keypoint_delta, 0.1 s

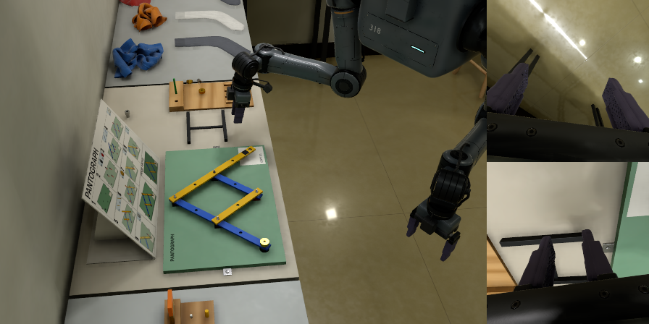R -27 1135 1482, -15 99 2, 18 4 -98, 36. L 474 1091 882, 0 100 0, 65 0 -76, 94. Base. Camera 1220, 0 67 74, 100 0 0

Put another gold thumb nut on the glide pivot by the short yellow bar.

R500500550495498503517503510 L500500500501501500501501500
